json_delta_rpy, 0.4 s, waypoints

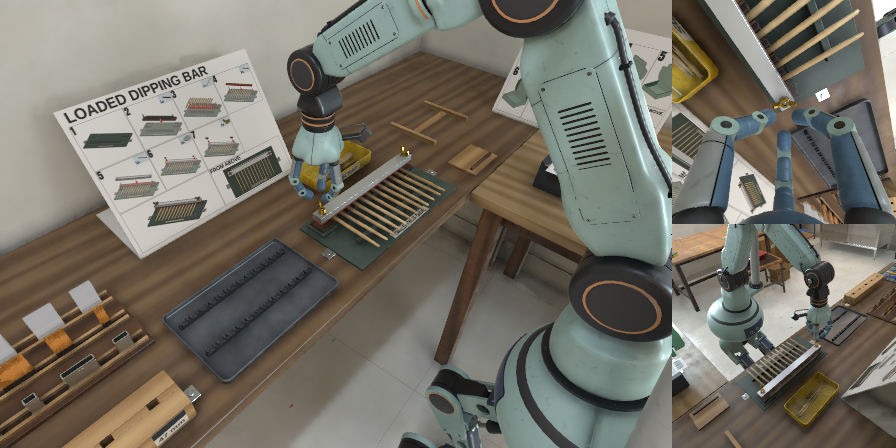R 476 -45 101, 1 0 -100, -35 94 -1, 22, tips 0 -19 147, 16 9 146, -16 9 147. Base. Camera 85 504 634, 39 -62 -68, -84 -55 2

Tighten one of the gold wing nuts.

{"arm": {"position": {"x": -2.0, "y": -12.9, "z": -30.5}, "rotation": {"roll": 0.0, "pitch": 0.0, "yaw": -1.7}, "thumb": {"thumb_x": 0.0, "thumb_y": 0.3, "thumb_z": 0.5}, "index": {"index_x": 0.4, "index_y": 0.4, "index_z": 0.7}, "middle": {"middle_x": 0.0, "middle_y": 0.2, "middle_z": 0.0}}, "base": {"forward": 0.0, "left": 0.2, "turn_left": 0.0}}
